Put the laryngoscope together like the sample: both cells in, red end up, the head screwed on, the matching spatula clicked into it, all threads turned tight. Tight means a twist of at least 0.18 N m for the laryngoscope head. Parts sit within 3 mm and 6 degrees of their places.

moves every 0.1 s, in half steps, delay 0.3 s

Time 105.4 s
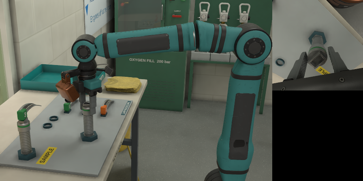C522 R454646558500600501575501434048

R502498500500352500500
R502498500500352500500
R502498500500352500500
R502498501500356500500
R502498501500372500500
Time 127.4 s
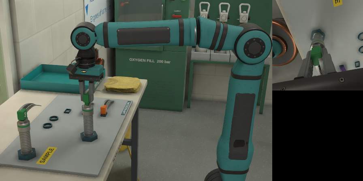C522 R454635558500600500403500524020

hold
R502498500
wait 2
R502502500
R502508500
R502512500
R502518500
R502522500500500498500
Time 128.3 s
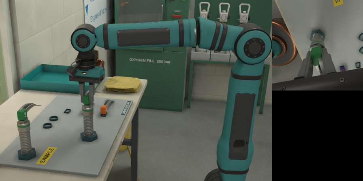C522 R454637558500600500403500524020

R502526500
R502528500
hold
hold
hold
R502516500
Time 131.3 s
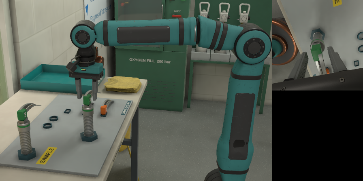C522 R454632558499600500403499523046

R534460499507466539500
R536464501510466539500
R536468498510468536500
R528476500508478526500
R516484499505488516500
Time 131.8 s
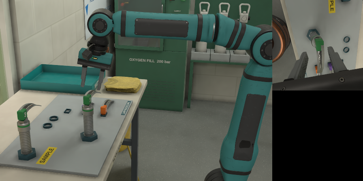C522 R458622558479598501402479504046

hold
hold
hold
R504498500
hold
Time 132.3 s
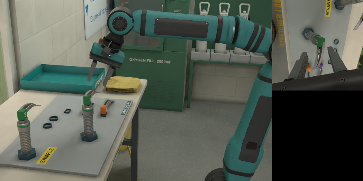C522 R463618558463593501407464489046

hold
hold
hold
hold
hold
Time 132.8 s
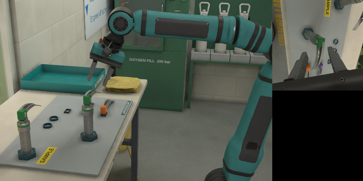C522 R463618558462593502408463489046

hold
hold
hold
hold
hold
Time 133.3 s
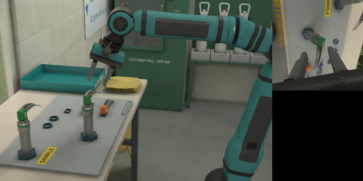C522 R463618558462593502408463489046

done
